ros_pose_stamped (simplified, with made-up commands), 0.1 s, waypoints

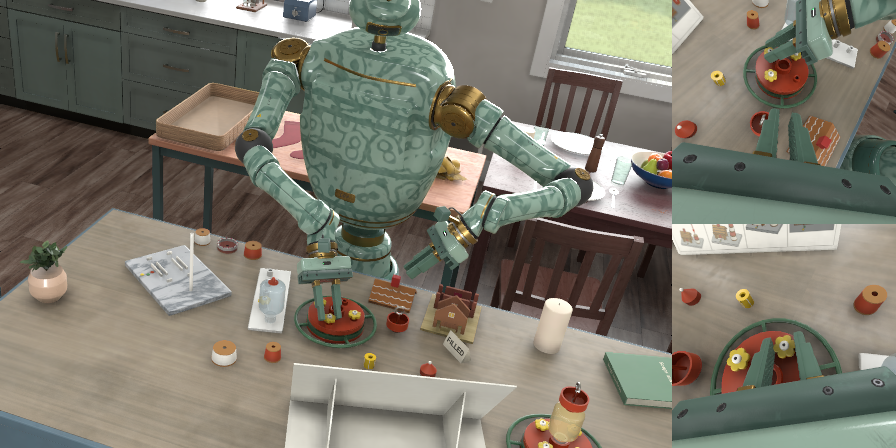R 568 197 872, 51 51 -69, 72 -70 1, 25. L 424 311 959, 44 -55 -71, -79 -62 -1, 13. Base. Camera 1774 768 1855, -78 -38 -50, -49 87 11
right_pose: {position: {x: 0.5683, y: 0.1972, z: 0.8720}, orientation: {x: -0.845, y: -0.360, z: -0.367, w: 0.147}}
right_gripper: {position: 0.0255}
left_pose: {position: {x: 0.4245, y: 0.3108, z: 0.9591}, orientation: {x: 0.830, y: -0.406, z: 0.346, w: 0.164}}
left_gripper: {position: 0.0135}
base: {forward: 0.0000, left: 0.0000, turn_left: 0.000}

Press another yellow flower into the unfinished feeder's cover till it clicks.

right_pose: {position: {x: 0.5683, y: 0.1972, z: 0.8760}, orientation: {x: -0.845, y: -0.364, z: -0.362, w: 0.148}}
right_gripper: {position: 0.0000}
left_pose: {position: {x: 0.4247, y: 0.3109, z: 0.9595}, orientation: {x: 0.828, y: -0.410, z: 0.345, w: 0.166}}
base: {forward: -0.0005, left: 0.0001, turn_left: 0.000}
